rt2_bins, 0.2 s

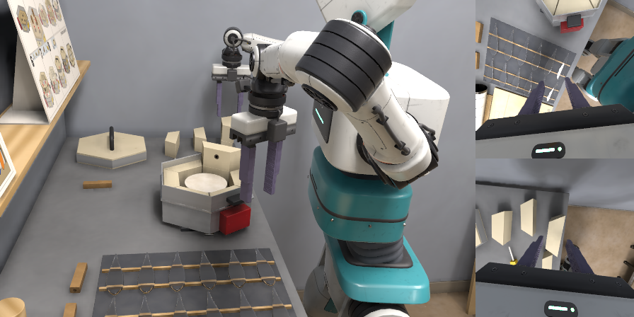R 350 -570 1008, -1 1 -100, -99 -11 1, 59. L 278 140 1077, 0 0 -100, -77 -64 0, 53. Base. Camera 342 937 1493, -2 -92 -40, -100 -1 7

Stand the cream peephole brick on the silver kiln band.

0 128 125 128 128 127 126 138 128 128 128 128 128 128 150 128 128 128
